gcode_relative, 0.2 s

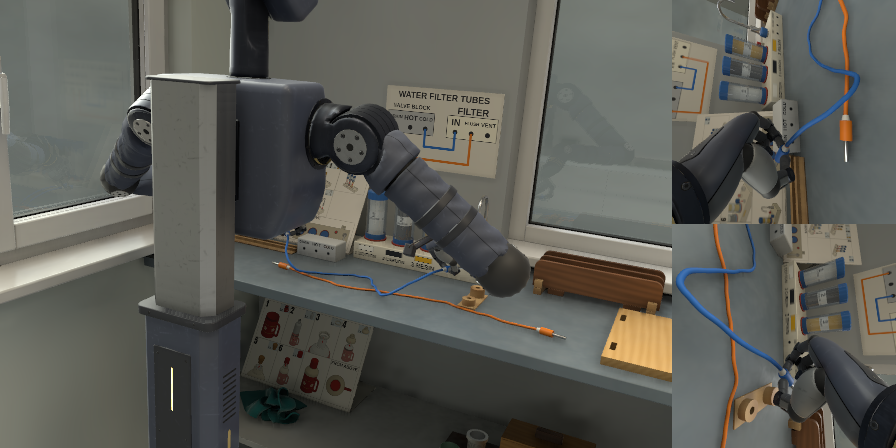R 518 -284 73, 41 -36 -84, 69 72 3, 3, tips 17 34 106, 19 59 108, 6 45 63, -10 43 56, -22 42 51. L 549 198 75, 48 28 -83, -53 84 -3, 4, tips 17 -33 106, 18 -59 108, 6 -45 63, -10 -43 56, -22 -42 51. Base. Camera -972 -686 585, 87 42 -26, 45 -89 5

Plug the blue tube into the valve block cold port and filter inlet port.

T1 G91 G1 X16.2 Y12.6 Z1.8 A0.2 B0.0 C7.9 S0.0
T2 G91 G1 X-0.8 Y-19.1 Z1.7 A-0.7 B0.2 C-6.5 S0.0
T2 M100 (thumb) 0.8 -2.0 -1.5
T2 M100 (index) 1.3 3.0 -2.0
